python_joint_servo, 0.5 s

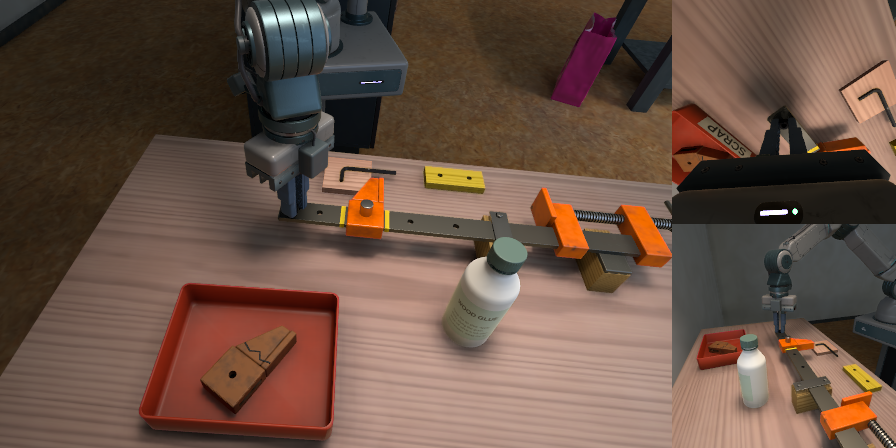R joints 37 45 41 85 -31 61 -31, 632 -114 71, 2 1 -100, -65 76 0, 12. Torso joints 467. Camera 1030 -161 475, -65 18 -74, 20 98 5
arm.servo_j([0.645, 0.789, 0.707, 1.480, -0.546, 1.060, -0.534])
arm.gripper.move(0.012)
torso.move(0.467)

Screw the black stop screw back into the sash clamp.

arm.servo_j([0.482, 0.715, 0.431, 1.481, -0.325, 1.011, 0.524])
arm.gripper.move(0.009)
